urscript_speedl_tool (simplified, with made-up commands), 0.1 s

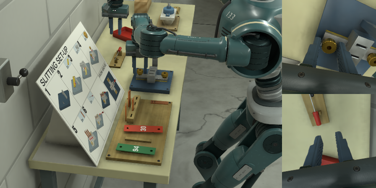R -103 783 1829, -1 100 0, -99 -1 16, 25. L 6 841 1573, 0 100 0, 100 0 -1, 32. Base. Camera 891, 1 52 86, 100 -1 0

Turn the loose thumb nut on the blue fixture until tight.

right: speedl(in_tool([0.000, 0.000, 0.000, 0.00, 0.00, 0.00]), a=5)
right: rq_move(196)
left: speedl(in_tool([-0.001, 0.001, 0.000, 0.04, 0.07, -2.10]), a=5)
left: rq_move(181)
set_base([0.000, 0.000, 0.00])
